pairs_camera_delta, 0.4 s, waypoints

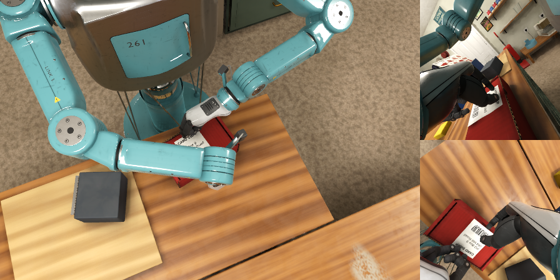R -15 54 876, -40 -37 84, 34 79 51, 10, tips 15 29 124, 15 65 126, 6 43 74. L -57 -19 922, -35 55 76, 75 -31 58, 3, tips 15 -34 124, 16 -60 125, 6 -43 75. Base. Camera 930, -1 -37 -93

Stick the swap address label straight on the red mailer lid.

R: position x=-12 y=+6 z=-13 rotation rx=-2.9 ry=+5.1 rz=-11.5 grip=+1 thumb thumb_x=+0 thumb_y=+1 thumb_z=+0 index index_x=+0 index_y=+0 index_z=+0 middle middle_x=+0 middle_y=+0 middle_z=+0 | L: position x=+1 y=+1 z=+6 rotation rx=+0.3 ry=+0.1 rz=-0.1 grip=+16 thumb thumb_x=+0 thumb_y=+16 thumb_z=+2 index index_x=+0 index_y=+0 index_z=+0 middle middle_x=+0 middle_y=+0 middle_z=+0 | base forward=-1 left=+1 turn_left=+0.0
